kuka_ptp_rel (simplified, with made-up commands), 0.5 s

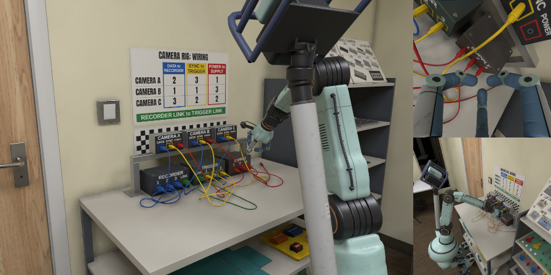R joints 29 -1 107 38 30 17, 519 -200 978, 63 -9 -77, 23 -93 29, 18, tips 0 -17 133, 14 9 132, -15 9 132. Torso joints 91. Base. Camera -403 773 1296, 77 -61 -20, -62 -79 0

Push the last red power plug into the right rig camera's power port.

PTP_REL {A1 7.49, A2 8.12, A3 -29.10, A4 -11.18, A5 22.82, A6 16.79}
GRIP(18.8)
